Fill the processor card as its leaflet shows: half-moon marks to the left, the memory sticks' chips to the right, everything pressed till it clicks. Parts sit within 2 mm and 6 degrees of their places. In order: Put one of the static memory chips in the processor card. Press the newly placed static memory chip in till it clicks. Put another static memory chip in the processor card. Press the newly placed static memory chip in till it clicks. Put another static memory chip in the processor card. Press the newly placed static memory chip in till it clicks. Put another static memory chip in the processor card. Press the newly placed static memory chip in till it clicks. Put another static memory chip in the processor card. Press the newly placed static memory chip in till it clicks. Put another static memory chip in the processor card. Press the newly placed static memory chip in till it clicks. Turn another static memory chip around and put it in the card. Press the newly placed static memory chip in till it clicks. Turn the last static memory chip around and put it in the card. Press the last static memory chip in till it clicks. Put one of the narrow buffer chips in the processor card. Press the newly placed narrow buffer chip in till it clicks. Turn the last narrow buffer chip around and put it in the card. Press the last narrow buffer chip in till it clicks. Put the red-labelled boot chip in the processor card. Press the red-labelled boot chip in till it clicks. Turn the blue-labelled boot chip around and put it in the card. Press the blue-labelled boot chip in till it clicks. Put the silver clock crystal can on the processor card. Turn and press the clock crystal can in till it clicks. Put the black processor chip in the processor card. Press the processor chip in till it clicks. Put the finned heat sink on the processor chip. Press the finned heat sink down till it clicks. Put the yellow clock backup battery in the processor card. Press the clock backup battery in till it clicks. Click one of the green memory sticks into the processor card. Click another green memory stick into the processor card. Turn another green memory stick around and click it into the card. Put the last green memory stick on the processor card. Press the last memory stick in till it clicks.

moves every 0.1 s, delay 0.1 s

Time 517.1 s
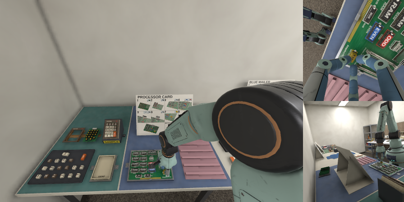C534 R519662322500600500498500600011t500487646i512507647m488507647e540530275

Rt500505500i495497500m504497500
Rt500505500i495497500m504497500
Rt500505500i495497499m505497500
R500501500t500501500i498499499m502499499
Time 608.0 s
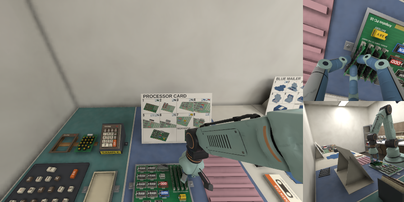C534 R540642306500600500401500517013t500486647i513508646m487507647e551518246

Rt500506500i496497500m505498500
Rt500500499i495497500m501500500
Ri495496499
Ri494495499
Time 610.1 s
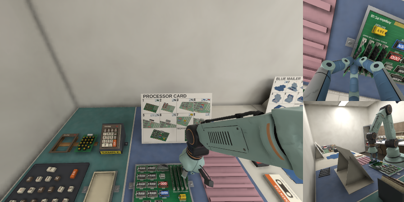C534 R540639307500600500401500517000t500492646i505505646m495505645e552517245

R497499497502493499500
R496500495503490499500
R495500494504488498500
R496500495503489499500
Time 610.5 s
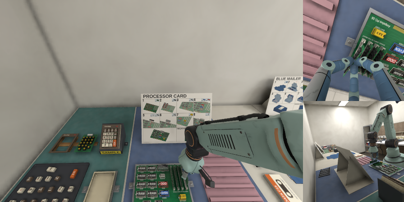C534 R539638306501600503400501507000t500492646i505505646m495505645e552517242

R497500496502492499500
hold
hold
R500500500
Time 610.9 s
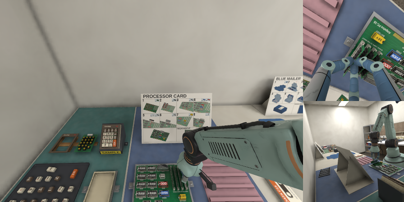C534 R538638305503600507400503495000t500492646i505505646m495505645e553516240

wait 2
R500501500
R500502500
R499503501
R499504501
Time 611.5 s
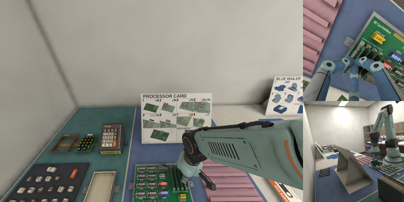C534 R538638305503600507400503495000t500492646i505505646m495505645e553516240

R500505500
R500505500
R500504500
R500504500
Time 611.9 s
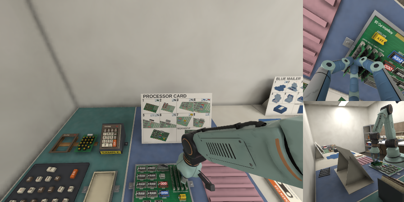C534 R537640305503600507400503495000t500492646i505505646m495505645e552517242

hold
hold
hold
R501501500
hold
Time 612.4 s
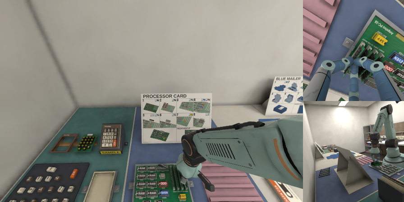C534 R537641305503600507400503495000t500492646i505505646m495505645e552517242

R501502499t500525483
hold
hold
hold
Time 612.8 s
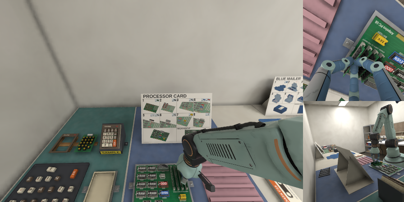C534 R538641305503600507400503495000t500492646i505505646m495505645e552517242

R501503500t500531476i466478463m534478464
R501505500t500533474i465477460m535478461
R500507500i464477459
R500509500m535477461
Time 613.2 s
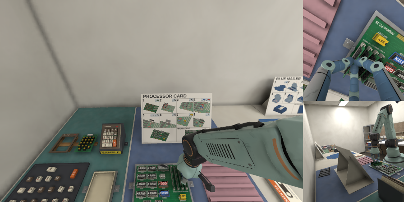C534 R538642305503600507400503495000t500492646i505505646m495505645e552517243

R500510500
R500510500
R500511500
R500512499i465477460
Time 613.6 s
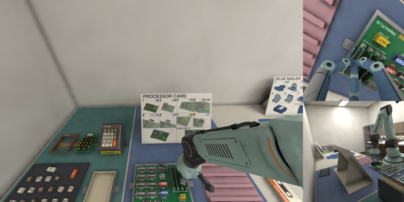C534 R538643305502600507400503495000t500493645i504505645m495505645e551517244

hold
hold
R500507499t500528480i469479468m531480469
R500503499t500520488i477485481m523485482
R500502499t500507497i491494495m509494495
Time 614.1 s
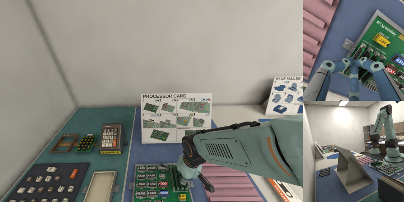C534 R538643305502600506400502495000t500492645i504505645m495505645e552517244

Rt500499500i501500500m499500500
Rt500498499i502501499m498501499
Rm499501499
hold
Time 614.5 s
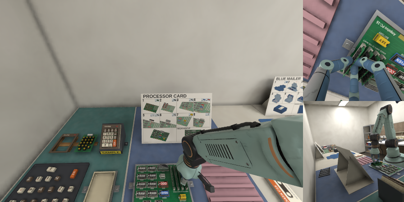C534 R538643305503600507400503495003t500489646i505506645m493506645e552517244

R500501500i502501501
R500496500
R500490500i502501501
R500484500i501500500
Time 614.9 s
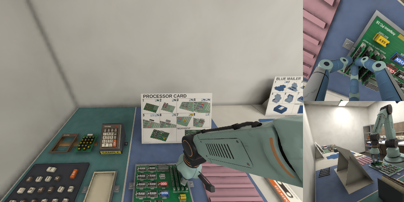C535 R538642305503600506400503495005t500489645i507508646m492507645e552517243

R500481500t500494500i508503500m495502500
R499483500t500481501i518508500m483508501
R498487500t500472502i526513501m474513502
R497491500t500478501
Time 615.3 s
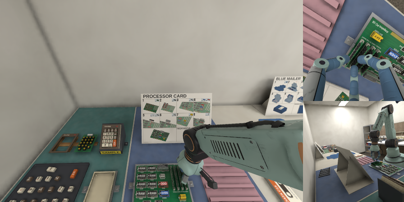C534 R538634305503600507400503495027t500477646i518512646m483512646e553516238

R496493500t500488500
R494492500i505502500
R492489501
R490487500
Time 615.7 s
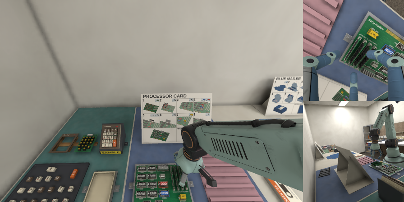C534 R535631305503600507400503495064t500460647i534520647m466520647e554515235

R489486500m499500500
R489486500
R489486500
R489486500
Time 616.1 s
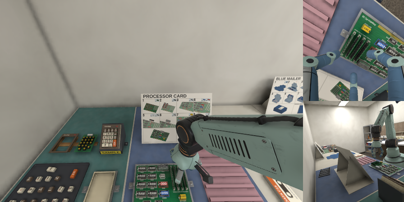C534 R531624305503600507400503496064t500460647i535520647m465520647e555515233

R489486500
R489486500
R489486501
R489486501
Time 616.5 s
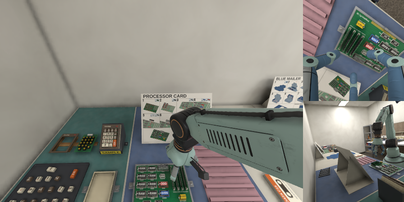C534 R526618305503600507400503496064t500460647i535520647m465520647e556515231

R491488500
R493491500
R495494500
R497496500
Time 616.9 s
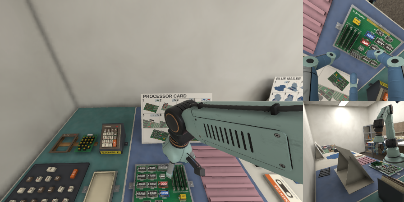C534 R522613305503600507400503496064t500460647i535520647m465520647e557515231

R498498500
R499499500
hold
hold
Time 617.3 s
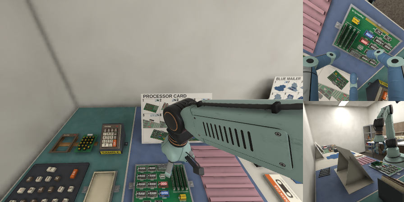C534 R521612305503600507400503496064t500460647i535520647m465520647e557515231

hold
hold
hold
hold
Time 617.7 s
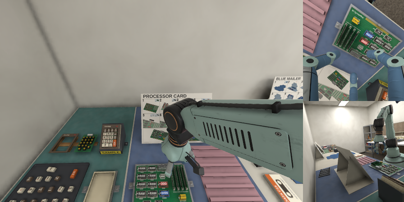C534 R522612305503600507400503496064t500460647i535520647m465520647e557515231

hold
hold
hold
hold
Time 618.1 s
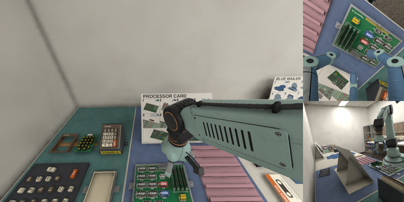C534 R522612305503600507400503496064t500460647i535520647m465520647e557515231

done
